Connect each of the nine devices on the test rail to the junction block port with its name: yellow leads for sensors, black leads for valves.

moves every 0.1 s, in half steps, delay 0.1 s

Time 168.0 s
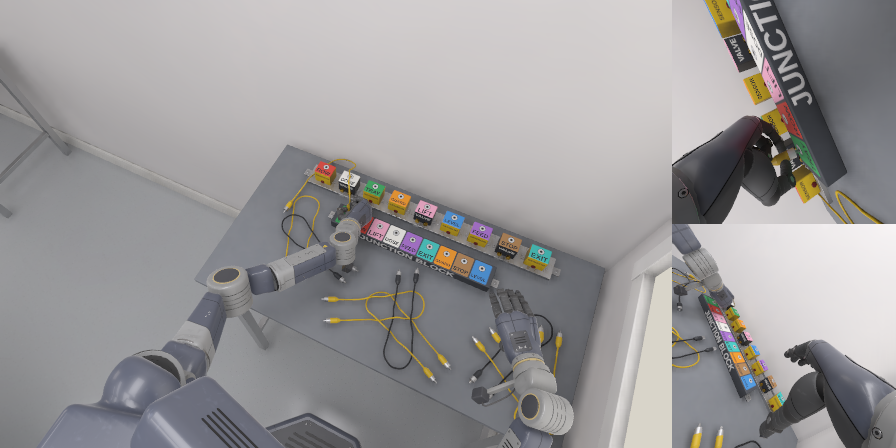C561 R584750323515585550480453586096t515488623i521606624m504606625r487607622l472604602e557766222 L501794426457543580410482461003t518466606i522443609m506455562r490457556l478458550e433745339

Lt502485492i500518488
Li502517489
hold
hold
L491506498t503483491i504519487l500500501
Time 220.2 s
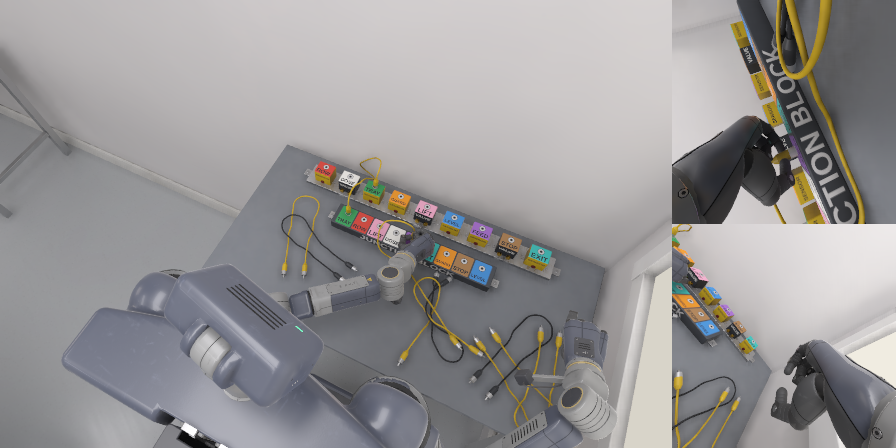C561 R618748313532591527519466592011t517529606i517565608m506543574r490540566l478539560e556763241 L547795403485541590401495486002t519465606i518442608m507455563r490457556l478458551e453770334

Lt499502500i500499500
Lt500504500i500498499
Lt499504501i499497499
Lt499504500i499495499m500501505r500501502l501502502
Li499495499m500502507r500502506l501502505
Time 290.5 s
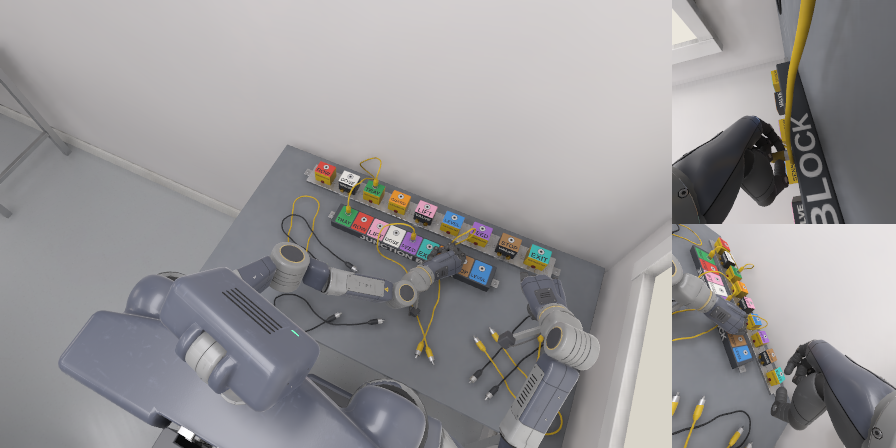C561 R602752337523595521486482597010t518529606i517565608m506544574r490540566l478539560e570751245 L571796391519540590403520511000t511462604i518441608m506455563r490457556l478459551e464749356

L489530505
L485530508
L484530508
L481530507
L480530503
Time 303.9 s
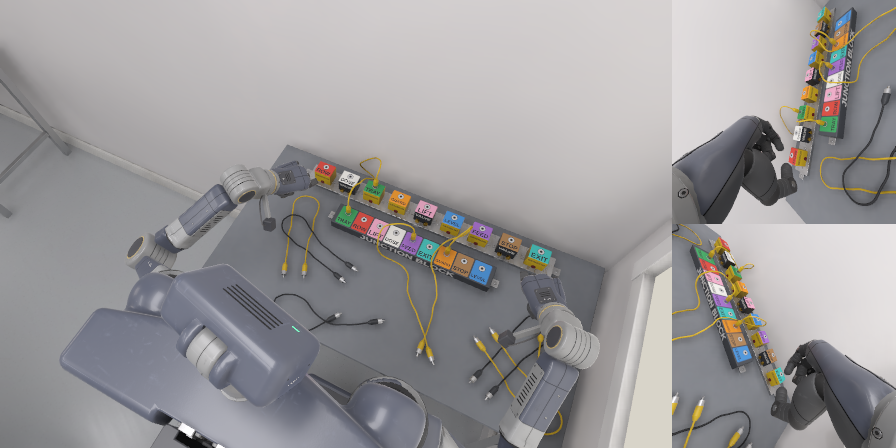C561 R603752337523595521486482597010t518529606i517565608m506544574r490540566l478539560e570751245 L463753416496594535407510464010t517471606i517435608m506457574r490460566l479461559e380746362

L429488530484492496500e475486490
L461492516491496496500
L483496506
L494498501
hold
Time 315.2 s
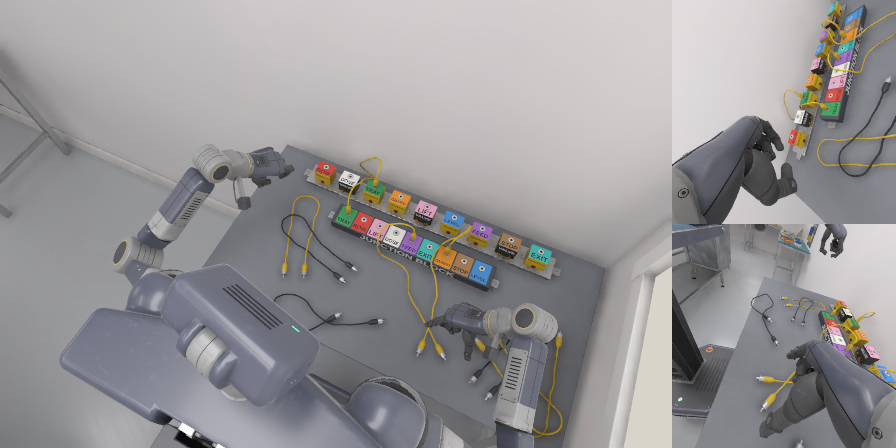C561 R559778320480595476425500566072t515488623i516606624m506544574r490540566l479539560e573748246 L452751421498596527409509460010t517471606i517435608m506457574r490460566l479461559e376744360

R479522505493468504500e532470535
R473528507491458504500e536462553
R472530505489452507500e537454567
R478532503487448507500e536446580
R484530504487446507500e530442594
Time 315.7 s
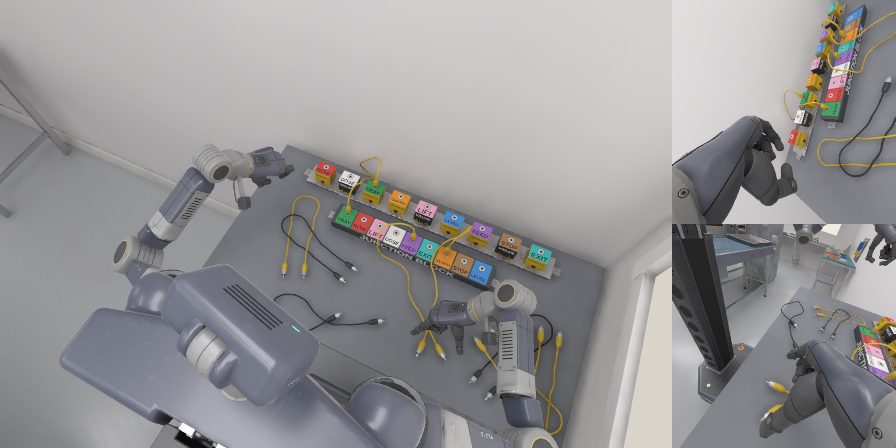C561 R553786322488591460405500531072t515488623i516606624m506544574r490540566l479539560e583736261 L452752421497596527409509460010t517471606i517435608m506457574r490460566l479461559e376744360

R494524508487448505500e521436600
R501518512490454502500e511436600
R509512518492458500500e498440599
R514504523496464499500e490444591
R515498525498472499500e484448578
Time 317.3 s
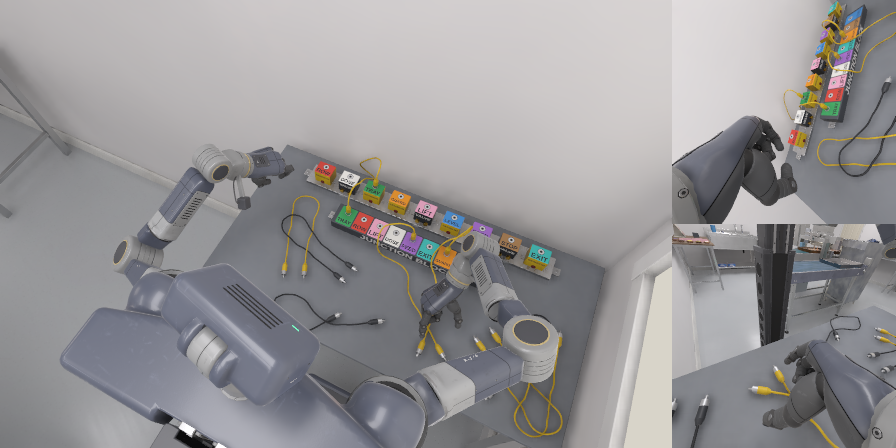C561 R558789331513587452403500475049t515503624i516590624m506544574r490540566l479539560e582712298 L452752421498596527409509460010t517471606i517435608m506457574r490460566l479461559e376744360

Rt500512483i500488483
Rt501509486i501490488
Rt501512492i501490494
Rt501511497i501490498
Rt501511499i501495499
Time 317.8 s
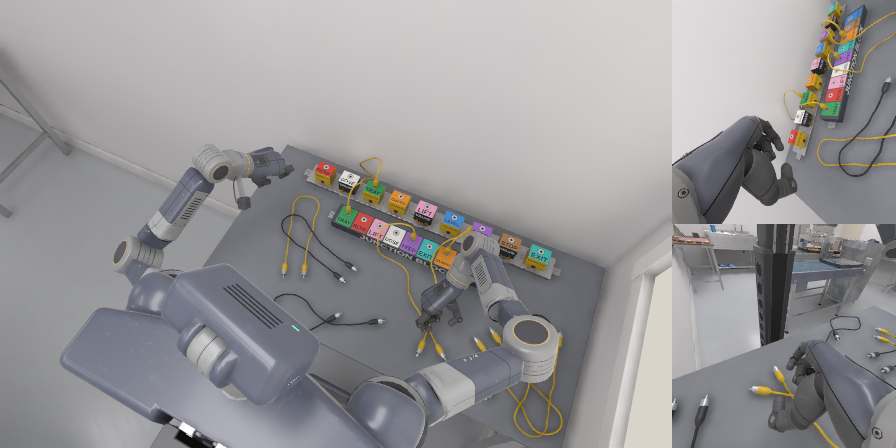C561 R558789331513587452403500475021t517522607i517571608m506544574r490540566l479539560e582712298 L452751421498596527409509460010t517471606i517435608m506457574r490460566l479461559e376744360

Ri501495500
Rt499498500i500498500
Rt499501498i501490497m500500498r500501498l500501498
Rt501500500i500498500m501500500r500501500l500501500
Rt501503501m500500501r500500501
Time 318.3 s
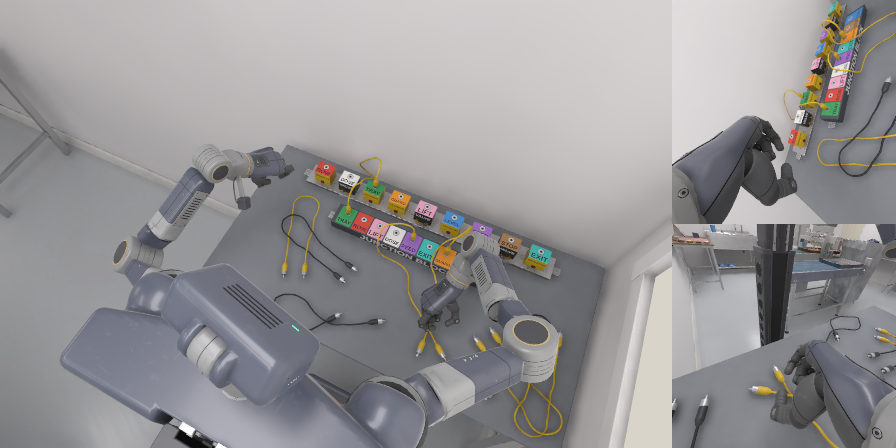C561 R558789331513587452403500475011t517527605i518563606m506543573r490541565l478539559e582712298 L452751421498596527409509460010t517471606i517435608m506457574r490460566l479461559e376744360

Rt501505499i501496499m500501500r500499500l501500500
Rt500501500i500501500m500500501r500499500l501500500
hold
Ri499503501m500500501
Rr500501500
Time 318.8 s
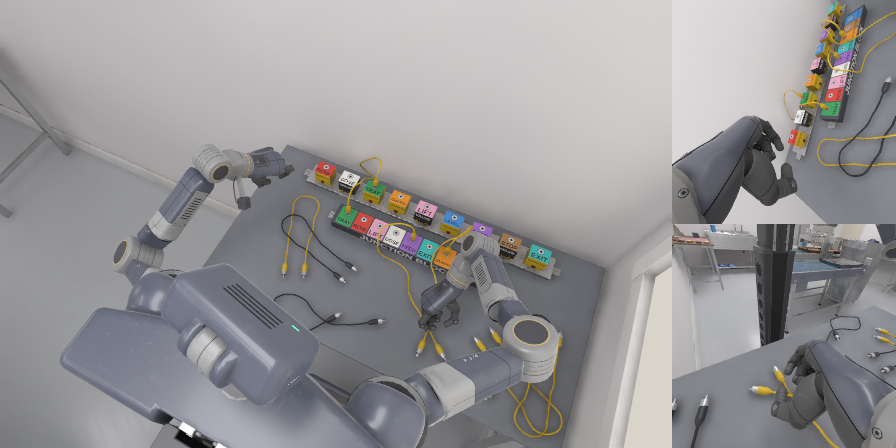C561 R558789331513587452403500475011t517529606i518565607m506544575r490540566l479539559e582712298 L452751421498596527409509460010t517471606i517435608m506457574r490460566l479461559e376744360

hold
R500506494
R502520485
R507540471
R511558460e503528487
R511566460e500530485
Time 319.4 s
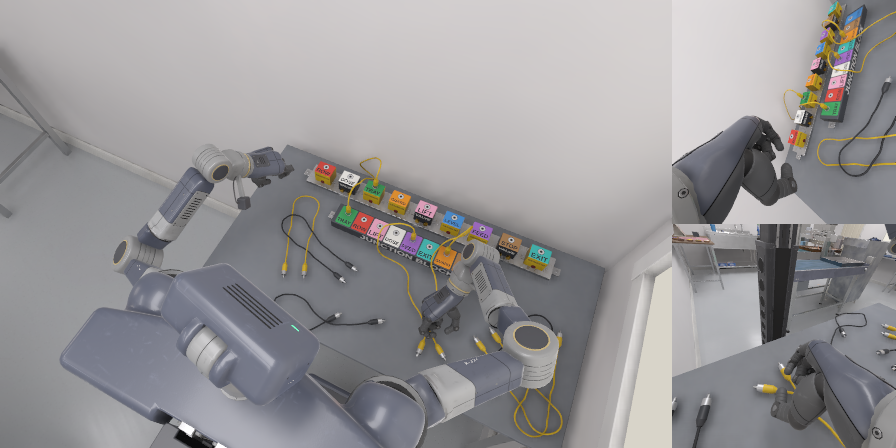C561 R559798325512586451403500475011t517529606i518565607m506544575r490540566l479539559e583717295 L452751421498596527409509460010t517471606i517435608m506457574r490460566l479461559e376744360

R507562471e496534493
R504548483e494530500
R500532492e493520506
R500516498
R498510499
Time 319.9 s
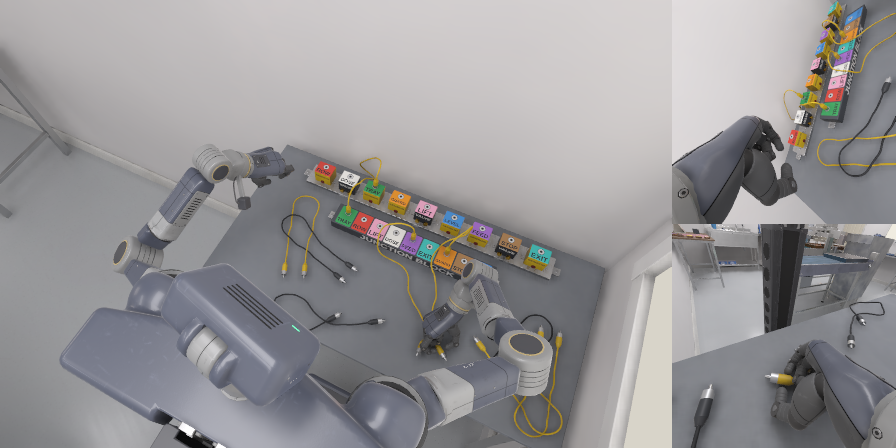C561 R561809321512587452403499475011t517529606i517565607m506543574r490541566l479539559e582723294 L452751421498596527409509460010t517471606i517435608m506457574r490460566l479461559e376744360

Rl499500501
hold
Rr500499500
Rl500500501
Rt500505500i500495500
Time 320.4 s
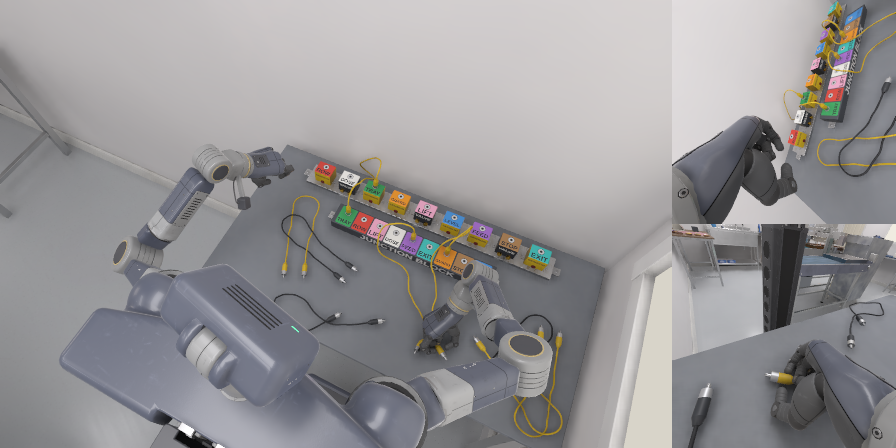C561 R561809321512587453403499475011t517529606i517565607m506543574r490540566l479539559e582723294 L452752421498596527409509460010t517471606i517435608m506457574r490460566l479461559e376744360

hold
Ri501495500
Ri501495500
Rt500500499i500497499
Rt501506497i501492496m500500497r500500498l500501498
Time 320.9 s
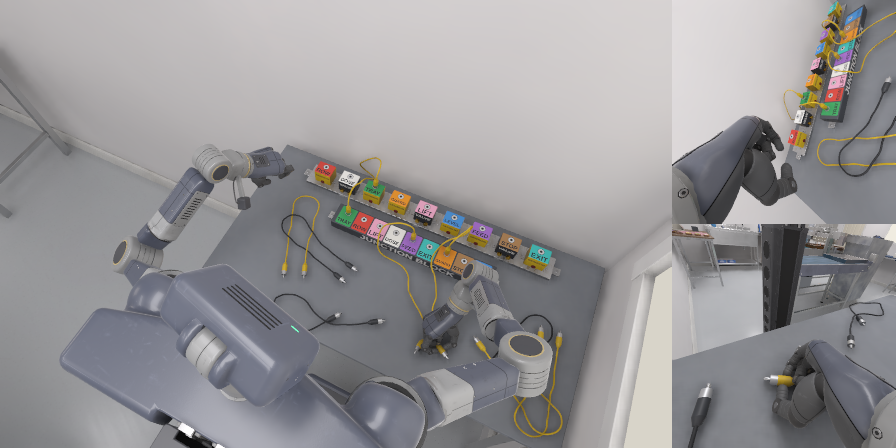C561 R560809321512587453403499475004t517532606i518560608m506543574r490540566l479539559e582723294 L452751421498596527409509460010t517471606i517435608m506457574r490460566l479461559e376744360

Rt502513494i503487493r500500497l501500497
Rt502514493i503487493m500500497r500500497l501500497
Ri501487493m500500497r500500497l501500497
R502502500t501514493m500500497r500500497
Ri496490495m500500497r500500497l500500498
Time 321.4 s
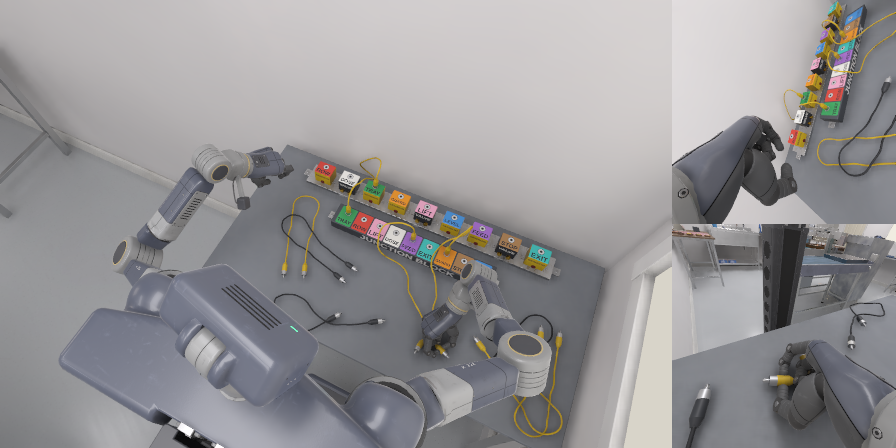C561 R560809321512587452403499474001t516534606i526556606m506543569r490540562l480539555e582723294 L452751421498596527409509460010t517471606i517435608m506457574r490460566l479461559e376744360

Rm500500497r500500497l500500498
hold
Rt503514493i498487493m500500497r500501497l500501498
hold
hold
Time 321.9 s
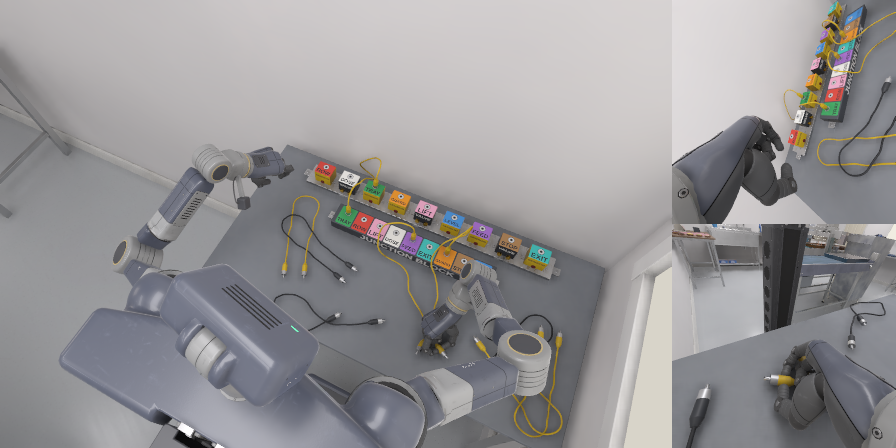C561 R560809321513587452403500474001t517534606i518558608m506543564r490541558l479540552e582723294 L452751421498596527409509460010t517471606i517435608m506457574r490460566l479461559e376744360

Rm500501498r500501498l500501499
hold
hold
Rm500501500r499501499l500501499
hold
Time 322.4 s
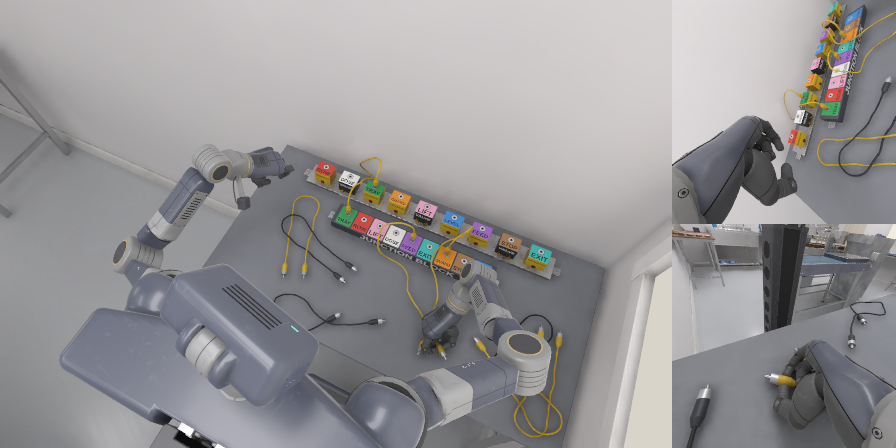C561 R560809321513587452403500474002t517534606i518558608m506545563r490542556l478542551e582723295 L452751421498596527409509460010t517471606i517435608m506457574r490460566l479461559e376744360

R501500498t503518489i504483489r500501499
R502498500t503522486i505480486
R502490500
R499472502t503519489i504482489r500501500
R496458507t502515492i503485492m500500499r499501499
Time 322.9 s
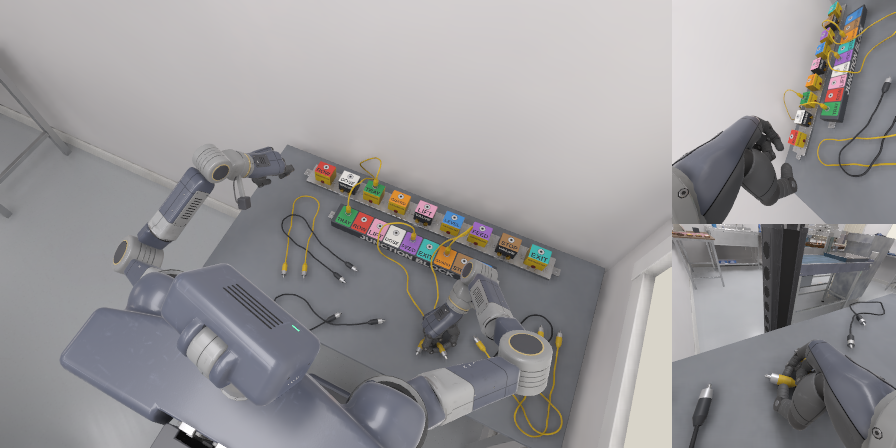C561 R560806322513587452403500475002t517534606i518557608m506545563r490543556l478542551e582721294 L453751421498596527409509461010t517471606i517435608m506457574r490460566l479461559e376744360

R498448509502502501500t501511495i502489495l500500499
R501442512507506502500e511464487
R506440517516510504500i502489494e516460471
R511440518522514507500l500500501e518466456
R513440519525518508500e517470452
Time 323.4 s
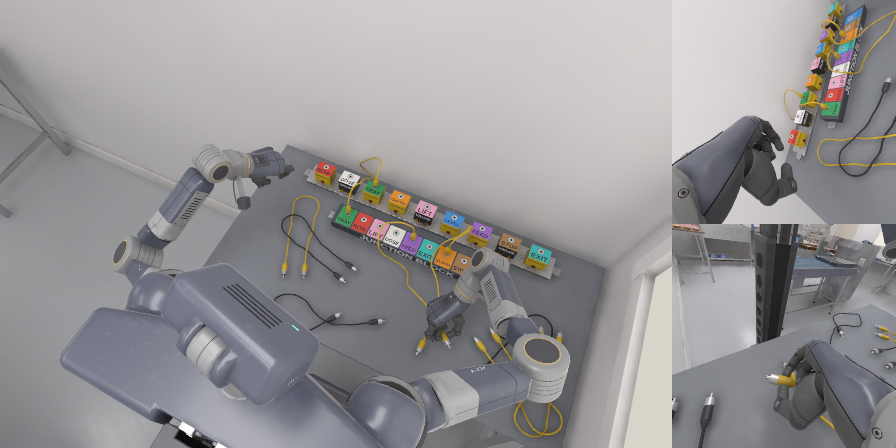C561 R561791327507592461402499482002t517534606i518558608m506545562r489543555l478542550e586712287 L452751421498596527409509461010t517471606i517435608m506457574r490460566l479461559e376744360

R514440521527520508500e515474451
R514440521529520507500e512474450
R513440519529518507500
R514442521528518505500
R515446525528520503500
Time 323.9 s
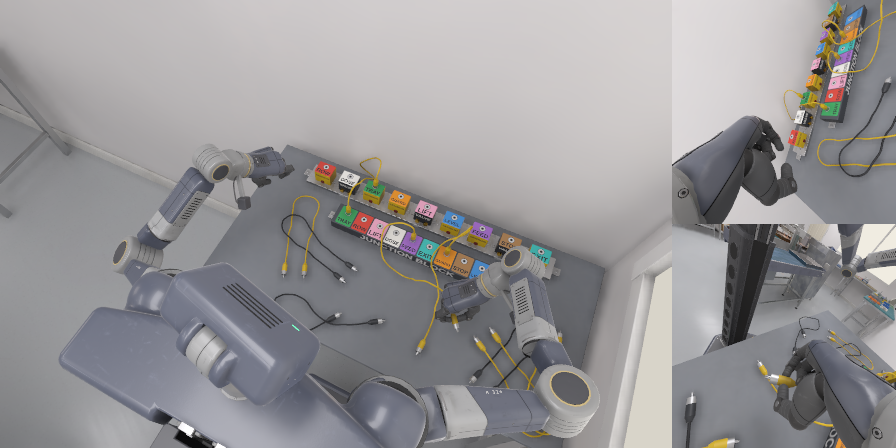C561 R565775334496599487400496499002t517534606i518558608m506545562r489543555l477542551e589705272 L452751421498596527409509460010t517471606i517435608m506457574r490460566l479461559e376744359

R519456536529520501500e501494465
R522468548529520501500e500502477
R527480557529520501500e500510494
R531488565529520501500e500514500
R532492568529522499500
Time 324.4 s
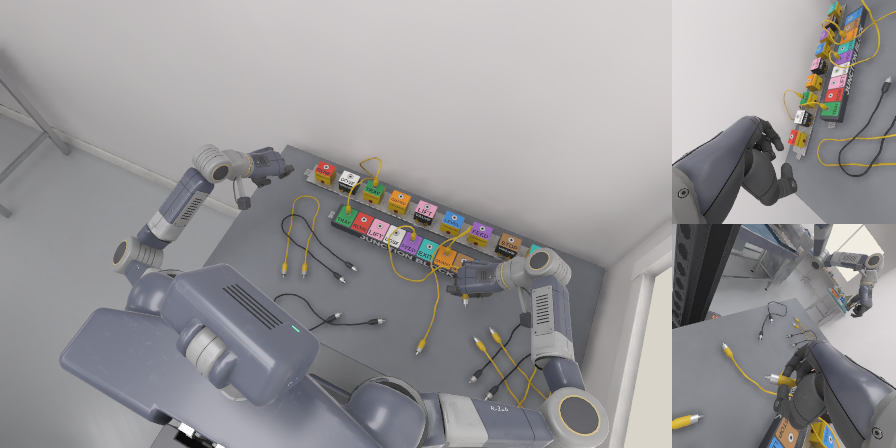C561 R572767349495599515402492517002t517534606i518558608m506545562r489543555l477542551e589706267 L452752421497596527409509460010t517471606i517435608m506457574r490460566l479461559e376744360

R532492568530522497500m500500501
R530490569530520495500e499524511
R529490567530520495500t503514492i503487492e499518511
R529492567530522495500t503516491i503485491e499520511
R530492569529522493500t503518489i504483489e497526513
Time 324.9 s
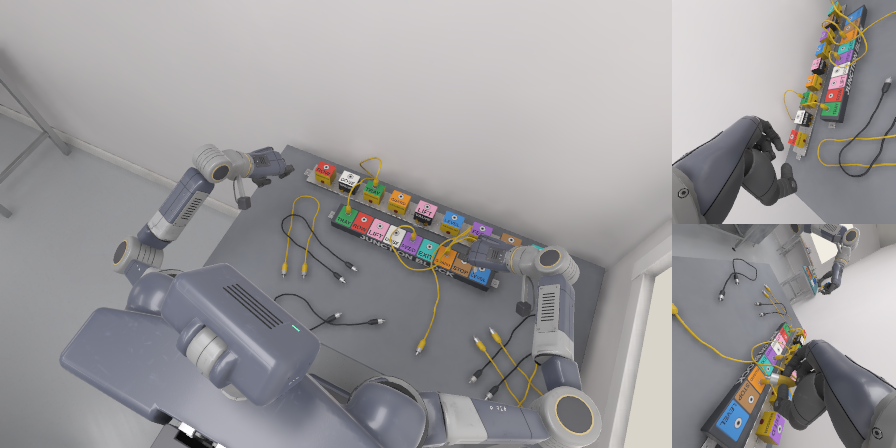C561 R582765370505591542407489534002t517534606i518558608m506545563r489543555l477542551e589712269 L452752421498596527409509460010t517471606i517435608m506457574r490460566l479461559e376744360

R530492571529522491500t503520488i504481488e496526517
R530492569529522491500t503522486i504480486e496524517
R527494567528522489500
R528492569528522489500
R528492569528522487500
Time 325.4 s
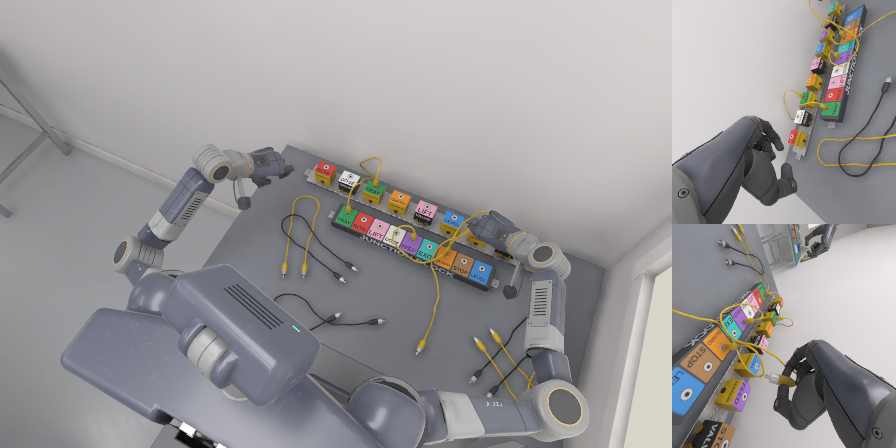C561 R591762391523576561415486550002t517535606i519557608m506545563r489543555l477542551e588720274 L452751421497596527409509460010t517471606i517435608m506457574r490460566l479461559e376744360

R525496568526524487500e489526532
R522508556525524485500e488530526
R515522544525522484500e484546516
R507538527527522483500e479564505
R501550514525522484500
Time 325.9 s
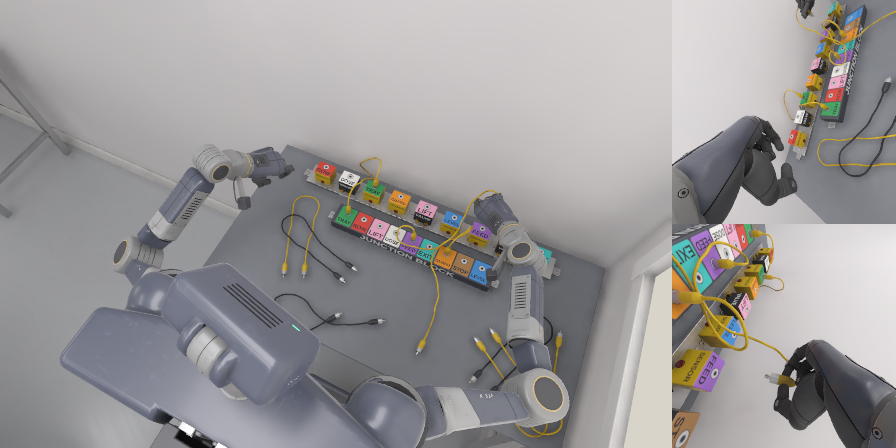C561 R598766406547555569425483564002t517535606i519557608m506545563r489543555l477542551e584731279 L452752421498596527409509460010t517471606i517435608m506457574r490460566l479461559e376744360

R498550507521522484500
R497542505517518487500t503519488i503482488
R498526500510510491500t503515492i503485492m500500499l501500499
R500512498505504497500t502511495i501489495
R500502498502502500500i502490495
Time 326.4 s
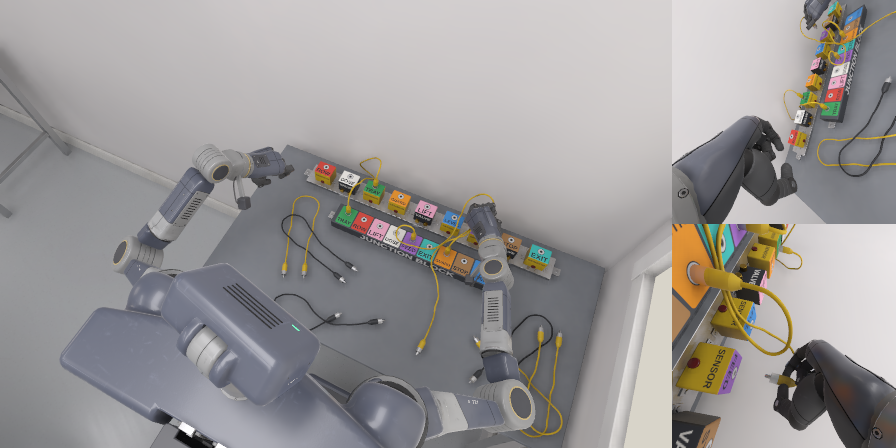C561 R598775408561541568432481571002t517534606i518558608m506545562r489543555l478542550e575748278 L452751421498596527409509460010t517471606i517435608m506457574r490460566l479461559e376744360

Ri502489494
Rl500500501
hold
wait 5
R499508496500500498500
R499520496497500497500
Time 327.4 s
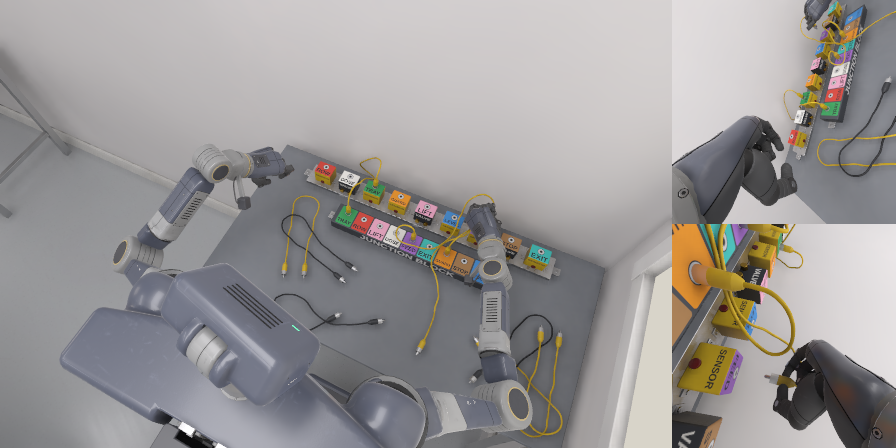C561 R598776407561541568433482571002t517534607i518558609m506545562r489543555l477542551e575748278 L452751421498596527409509460010t517471606i517435608m506457574r490460566l479461559e376744360

R501532498497500495500
R501540498497500495500
R500536498497498497500
R499526496e484518508
R499516496500500500500e491510504
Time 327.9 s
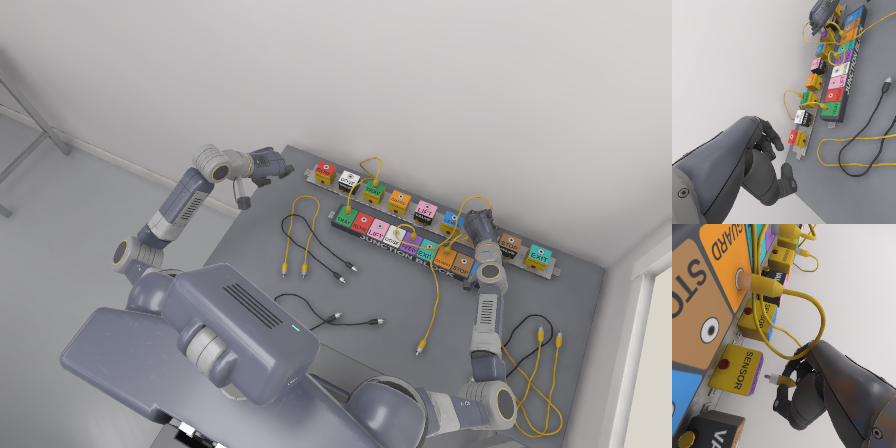C561 R599786407562541567431486571002t517534607i518558609m506545562r489543555l477542551e569755280 L452752421498596527409509460010t517471606i517435608m506457574r490460566l479461559e376744360

R501508496e491508504
R499506496t502512494i503488493m500500501
R500506498t502514492i503486491
Rt502516491i501484490
Rt504518490i499483489
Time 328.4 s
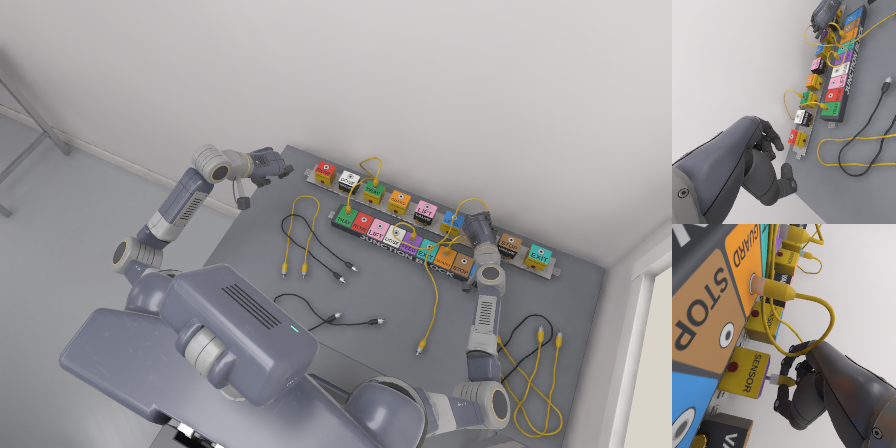C561 R598787407562541567431486571002t516535606i522557608m506545563r489543555l477542551e568756280 L452752421498596527409509460010t517471606i517435608m506457574r490460566l479461559e376744360

Rt505520489i502481487
Rt506522487i503480486
hold
hold
hold
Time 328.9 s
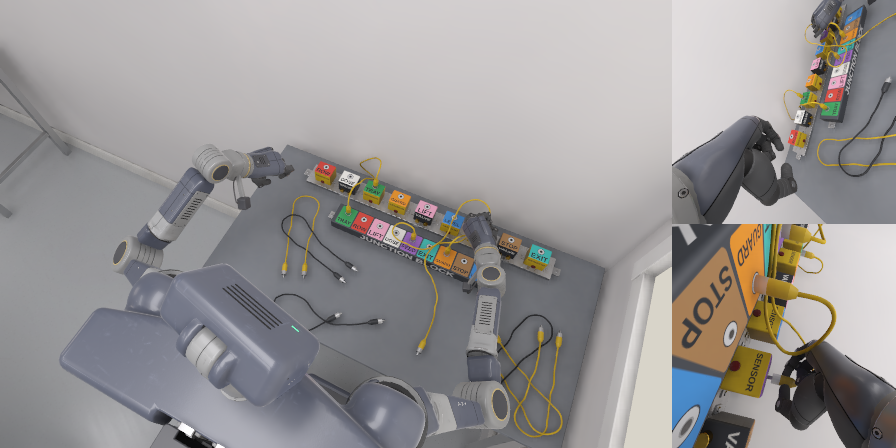C561 R599787407562541567431486571001t515535606i519557608m506545563r489543555l477542551e568756280 L452751421498596527409509461010t517471606i517435608m506457574r490460566l479461559e376744360

R500504494t507524485i505478484
R502510491t507524484i505477483
R502516491
R501522489
R502524491
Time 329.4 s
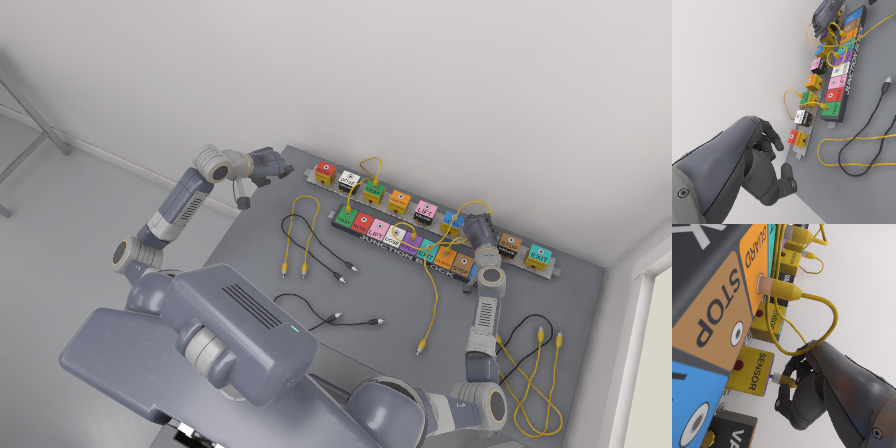C561 R599788406562540567431486571001t516535605i518558608m506545563r489543555l477542551e566758280 L452751421498596528409509460010t517471606i517435608m506457574r490460566l479461559e376744360

R504522491
hold
R504522491
hold
hold
